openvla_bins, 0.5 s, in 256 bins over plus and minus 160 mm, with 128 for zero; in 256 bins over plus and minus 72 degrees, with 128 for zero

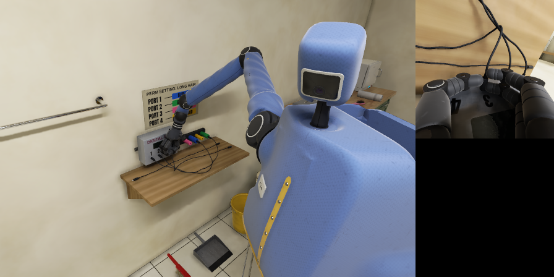R -245 99 1591, -33 91 24, -57 2 -82, 4, tips 0 -15 158, 15 12 159, -15 12 160. Base. Camera 1778, 3 -89 -45

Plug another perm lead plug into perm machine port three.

128 128 128 128 128 128 36 128 115 133 128 140 131 128 141 132 128 128 128
